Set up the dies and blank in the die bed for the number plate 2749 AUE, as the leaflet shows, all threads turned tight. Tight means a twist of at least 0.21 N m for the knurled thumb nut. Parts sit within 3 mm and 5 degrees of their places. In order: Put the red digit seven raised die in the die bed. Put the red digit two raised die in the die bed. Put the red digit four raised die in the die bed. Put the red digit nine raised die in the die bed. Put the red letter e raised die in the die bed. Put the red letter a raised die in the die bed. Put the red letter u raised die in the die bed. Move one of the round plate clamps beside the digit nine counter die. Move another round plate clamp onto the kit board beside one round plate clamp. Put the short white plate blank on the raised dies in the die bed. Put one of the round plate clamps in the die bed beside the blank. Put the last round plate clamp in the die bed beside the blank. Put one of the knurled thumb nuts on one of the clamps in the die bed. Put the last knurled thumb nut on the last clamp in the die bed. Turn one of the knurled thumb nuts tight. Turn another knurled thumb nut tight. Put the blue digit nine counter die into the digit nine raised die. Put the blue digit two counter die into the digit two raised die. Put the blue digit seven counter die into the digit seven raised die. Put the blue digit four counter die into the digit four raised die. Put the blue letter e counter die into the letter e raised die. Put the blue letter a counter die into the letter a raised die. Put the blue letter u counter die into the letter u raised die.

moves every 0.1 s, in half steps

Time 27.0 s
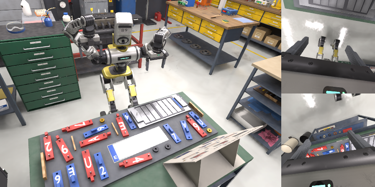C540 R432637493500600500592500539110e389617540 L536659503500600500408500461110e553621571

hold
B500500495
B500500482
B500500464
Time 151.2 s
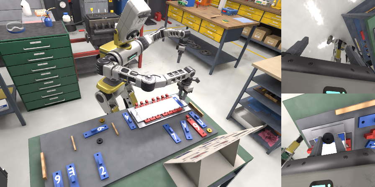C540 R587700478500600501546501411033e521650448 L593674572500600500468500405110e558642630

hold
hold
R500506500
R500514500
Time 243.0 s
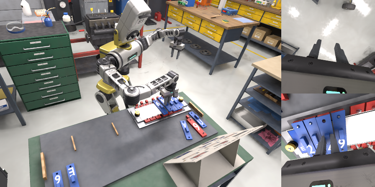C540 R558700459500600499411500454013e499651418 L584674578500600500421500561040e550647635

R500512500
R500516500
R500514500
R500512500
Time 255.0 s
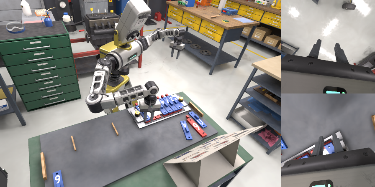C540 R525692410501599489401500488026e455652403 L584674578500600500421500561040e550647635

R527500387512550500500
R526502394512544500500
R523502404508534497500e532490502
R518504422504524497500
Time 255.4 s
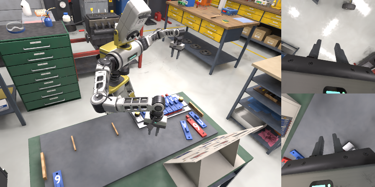C540 R530693387500600499402500521026e461651403 L584674578500600500421500561040e550647635

R513506443502516498500
R508508467500508500500
R504504486
hold
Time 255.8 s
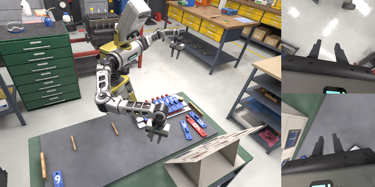C540 R532694379500600500404500528026e466651404 L584674578500600500421500561040e550647635

hold
hold
B500500504
B500500515
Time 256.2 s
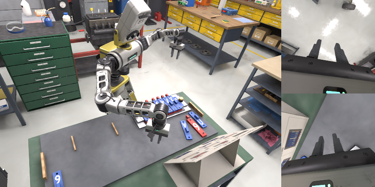C540 R533694379500600500404500528026e466651404 L584674578500600500421500561040e550647636

B500500532
R504500503 L500500502 B500500547
B500500559
L500500502 B500500566
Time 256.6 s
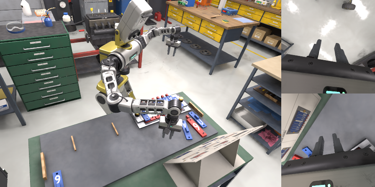C540 R552694388500600500401500515026e483651404 L577674593500600500414500550040e536647645

B500500568
R500500500 B500500565
B500500559
B500500548
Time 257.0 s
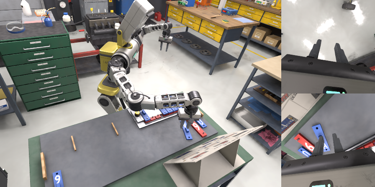C540 R579694406500600500400500495026e508651409 L563674612500600500405500533040e512647655

B500500533
R498500498 L500500498 B500500516
hold
R498500498
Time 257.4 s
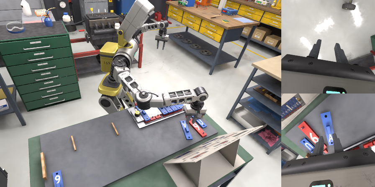C540 R586694413500600499401500489026e515651411 L557674617500600500404500527040e504647657

hold
hold
R500514500
R500528500
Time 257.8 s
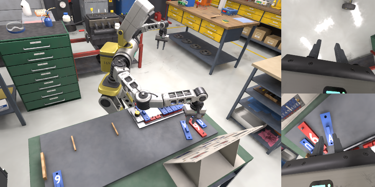C540 R586695413500600500401500489026e515651411 L557674617500600500404500527040e504647657

R498538500
R498542500
R500546500
R500546500
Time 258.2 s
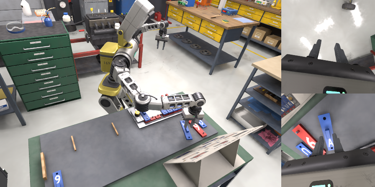C540 R586704413500600499401500489026e514655411 L557674617500600500404500527040e504647657

R500542500502500500500
R500532500
R500518502
hold
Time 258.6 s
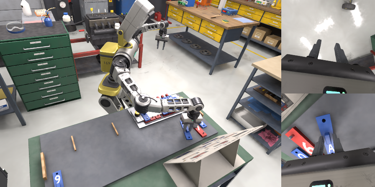C540 R586711413500600500401500489026e514657411 L557674617500600500404500527040e504647657

hold
R500500498500500500474
hold
hold
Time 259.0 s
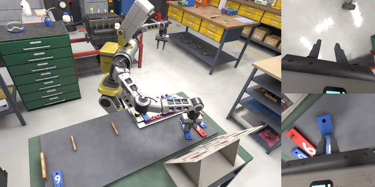C540 R586711413500600500401500489013e514657411 L557674617500600500404500527040e504647657

hold
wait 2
R497474504
R493448507
R476424517500498500500
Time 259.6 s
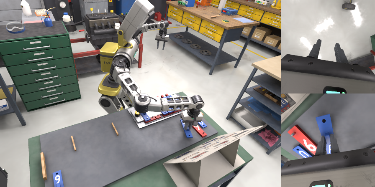C540 R585705413500600500401500489013e513655410 L558674617500600500404500527040e504647657

R456420531500494500500
R431440549500488500500
R411470565500482502500
R400490572502478502500
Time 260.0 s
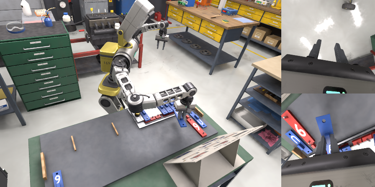C540 R571693423501600499402500481013e503652405 L557674617500600500404500527040e504647657

R398496573502474502500
R397500575502474502500
R400502574502476502500
R406504568502478502500
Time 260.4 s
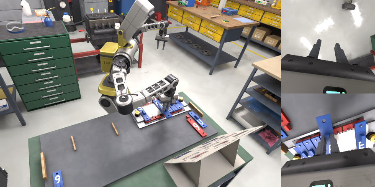C540 R550692439500600500407500463013e490651401 L557674617500600500404500527040e504647657

R418508558502482502500
R446518539502488502500
R471526522
R489520509
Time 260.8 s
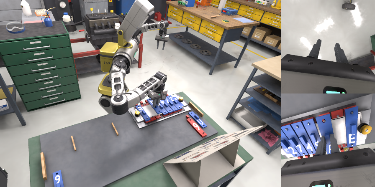C540 R537696448499600500411500454013e484650400 L557674617500600500404500527040e504647657

R498506502500498500500
R500500500
hold
hold
R500506500
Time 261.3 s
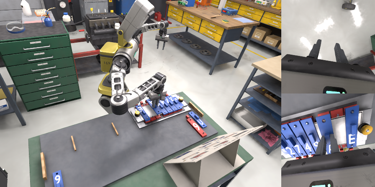C540 R537697448499600500411500454013e484651400 L557674617500600500404500527040e504647657

R502512500498500498500
R500514500
R500510500
R500510500
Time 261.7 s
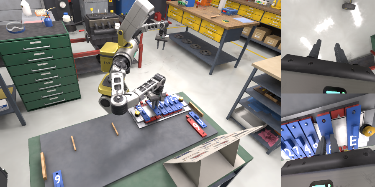C540 R537699448500600499411500454013e484651400 L557674617500600500404500527040e504647657

R500510500
R500512500
R500514500
R500514500
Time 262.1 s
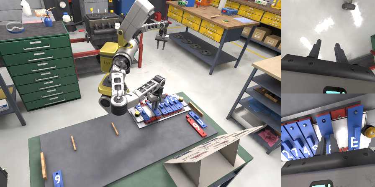C540 R537702448500600499411500454013e484652400 L557674617500600500404500527040e504647657

R500512500
R500508500
hold
hold
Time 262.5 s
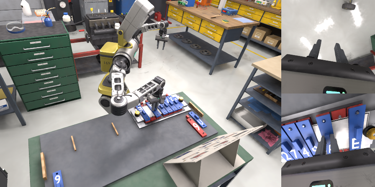C540 R537704448500600500411500454013e483652400 L557674617500600500404500527040e504647657

R500500500500500500500
hold
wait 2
R500500500500500500510
hold
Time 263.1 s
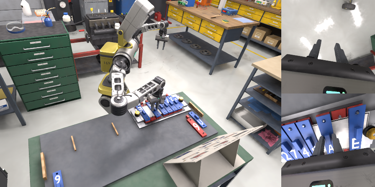C540 R537704448500600500411500454023e483652400 L557674617500600500404500527040e504647657

hold
hold
R500490500498500500500
R504466499
R523448497
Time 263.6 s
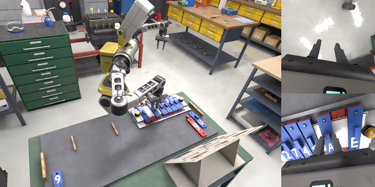C540 R537701448500600499411500454023e484652400 L557674617500600500404500527040e504647657

R561450494
R600464491500500500503
R623482488
R631494487
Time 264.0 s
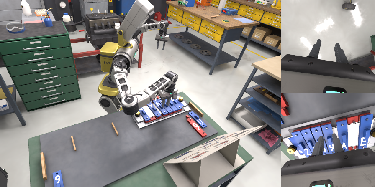C540 R556692446500600499411500454026e500654404 L558674617500600500404500527040e504647657

R635500487500500498500
R635502487
R635504487e589490558
R629508487
